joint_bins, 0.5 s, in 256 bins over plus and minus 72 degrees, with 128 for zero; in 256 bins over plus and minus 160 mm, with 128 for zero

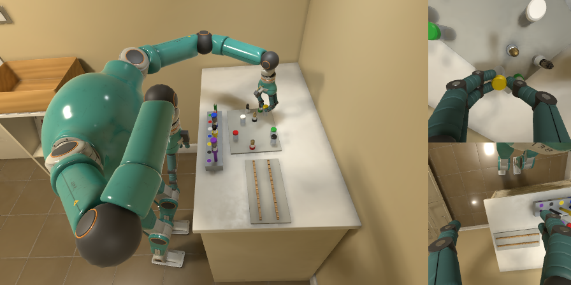R joints 115 72 -66 137 120 -90 3, 278 -142 1078, 0 0 -100, 0 100 0, 126, tips 0 -75 146, 12 74 147, -12 74 147. L joints 77 64 -60 78 85 -87 -13, 557 341 882, 1 0 -100, -74 68 0, 15, tips 0 18 145, 12 -14 146, -12 -15 146. Torso joints 460. Base. Camera 468 -575 1670, -12 65 -75, 99 10 -7

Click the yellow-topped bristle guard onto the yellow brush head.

127 128 128 128 128 128 128 255 128 128 128 128 128 128 128 128 128 136 141 134 171 139 117 161 0 128 122 125 128 132 126 128 132 126 129 128 128 128
